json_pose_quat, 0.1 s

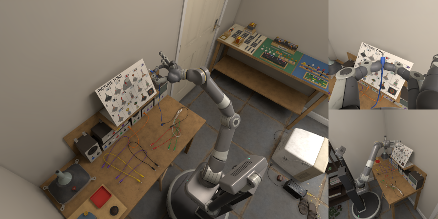R 659 -54 672, 90 34 -26, 38 -91 14, 4, tips 0 -16 158, 30 126 155, 0 11 160, -30 124 158. Camera 117 593 1460, 33 -49 -81, -77 -63 7
{"arm": {"position": [0.659, -0.054, 0.672], "rotation": [0.065, -0.768, -0.198, -0.605], "gripper": 0.004, "thumb": [0.000, -0.016, 0.158], "index": [0.030, 0.126, 0.155], "middle": [0.000, 0.011, 0.160], "ring": [-0.030, 0.124, 0.158]}}

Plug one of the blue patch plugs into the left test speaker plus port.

{"arm": {"position": [0.658, -0.054, 0.651], "rotation": [0.065, -0.768, -0.199, -0.605], "gripper": 0.000, "thumb": [0.000, 0.006, 0.142], "index": [0.030, 0.127, 0.156], "middle": [0.000, -0.022, 0.132], "ring": [-0.030, 0.126, 0.156]}}
